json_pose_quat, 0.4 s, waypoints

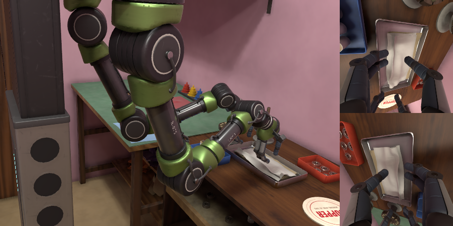R 669 -82 898, 31 0 -95, -95 0 -31, 34, tips 0 -26 146, 12 25 147, -12 25 146. L 677 76 903, 31 0 -95, 95 1 31, 34, tips 0 26 145, 12 -25 146, -12 -25 146. Base. Camera -208 -844 1445, 47 81 -35, 88 -48 6
{"right": {"position": [0.669, -0.082, 0.898], "rotation": [0.111, -0.699, 0.697, -0.112], "gripper": 0.034, "thumb": [0.000, -0.026, 0.146], "index": [0.012, 0.025, 0.147], "middle": [-0.012, 0.025, 0.146]}, "left": {"position": [0.677, 0.076, 0.903], "rotation": [0.111, 0.694, 0.702, 0.111], "gripper": 0.034, "thumb": [0.000, 0.026, 0.145], "index": [0.012, -0.025, 0.146], "middle": [-0.012, -0.025, 0.146]}, "base": [0.000, 0.000, 0.000]}

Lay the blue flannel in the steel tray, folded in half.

{"right": {"position": [0.632, -0.078, 0.963], "rotation": [0.071, -0.705, 0.701, -0.076]}, "left": {"position": [0.631, 0.081, 0.962], "rotation": [0.073, 0.701, 0.705, 0.073], "gripper": 0.035, "index": [0.012, -0.025, 0.147], "middle": [-0.012, -0.026, 0.146]}}
